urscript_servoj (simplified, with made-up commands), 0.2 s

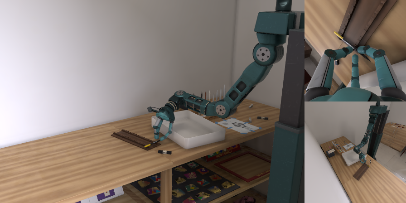R joints -15 27 71 67 -89 99, 485 280 41, -8 46 -89, 16 -87 -47, 16, tips 0 -16 153, 14 8 152, -14 8 153. Torso joints 667. Base. Camera -838 1275 747, 77 -56 -30, -58 -81 0
servoj([-0.2541, 0.4697, 1.2327, 1.1760, -1.5531, 1.7213])
rq_move(227)
set_thumb([0.000, -0.016, 0.153])
set_index([0.014, 0.008, 0.152])
set_middle([-0.014, 0.008, 0.153])
set_torso([0.667])
set_base([0.000, 0.000, 0.0000])

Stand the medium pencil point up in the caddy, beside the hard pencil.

servoj([-0.2523, 0.4676, 1.1987, 1.1767, -1.5404, 1.6876])
set_base([0.000, 0.000, -0.0002])
